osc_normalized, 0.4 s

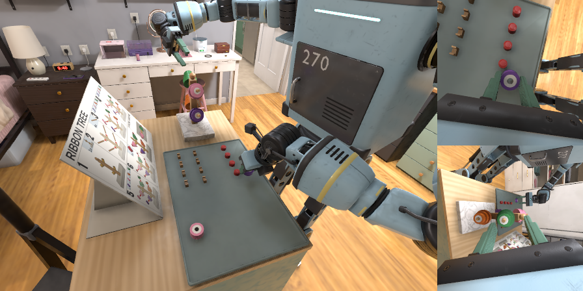R 325 -510 265, -17 87 -46, -12 45 89, 54. L 312 -1 57, -3 -48 -87, -99 12 -3, 35. Base. Camera 637 368 530, -39 -68 -62, -88 47 4

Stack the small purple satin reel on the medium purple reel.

[0.000, 0.000, 0.000, 0.000, 0.000, 0.000, 0.01, 0.058, -0.333, 0.108, -0.423, 0.043, 0.078, 1.00, 0.000, 0.000, 0.000]
